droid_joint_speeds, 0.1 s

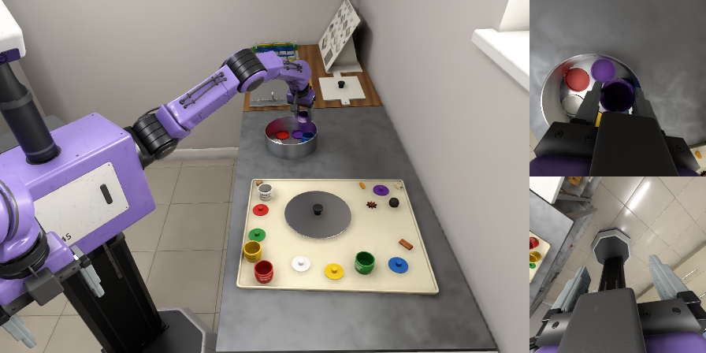R joints 148 39 64 106 97 115 -160, 401 -137 370, 0 0 -100, 0 -100 0, 94. L joints 140 52 -83 69 55 -51 10, 89 858 120, -7 31 -95, 97 24 0, 49. Torso joints 782. Base. Camera 840 -132 857, -54 54 -64, 74 67 -6

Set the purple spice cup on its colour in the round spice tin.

[0.00, 0.00, 0.00, 0.00, 0.00, 0.00, 0.00, 0.00, 0.08, 0.16, -0.15, -0.19, 0.03, -0.14, 0.12, 0.59, 0.000, 0.000, 0.000, 0.00]
